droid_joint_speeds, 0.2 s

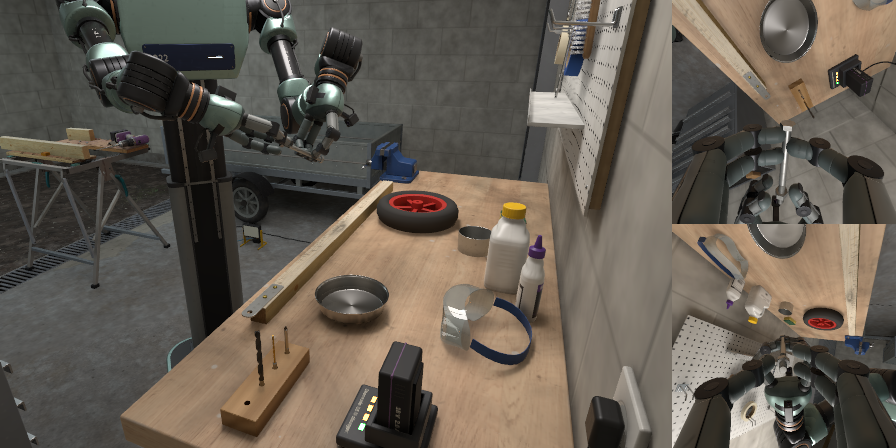R joints 57 -12 41 55 -91 170, 642 91 1224, -9 88 -47, -92 -26 -29, 19, tips 0 -18 145, 12 17 146, -12 18 147. L joints 33 2 94 28 -99 -158, 637 152 1186, 40 -43 -81, 91 28 30, 0, tips 0 11 129, 12 -6 130, -12 -7 130. Torso joints 918. Camera 1409 -112 1390, -86 35 -38, 38 93 0

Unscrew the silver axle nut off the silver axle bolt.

[0.01, -0.01, 0.01, -0.04, -0.01, -0.05, 0.90, 0.000, 0.023, 0.005, 0.000, -0.023, 0.005, 0.000, -0.024, 0.000, 0.00, 0.00, 0.00, 0.00, 0.00, 0.00, 1.00, 0.000, 0.000, 0.000, 0.000, 0.000, 0.000, 0.000, 0.000, 0.000, 0.000]
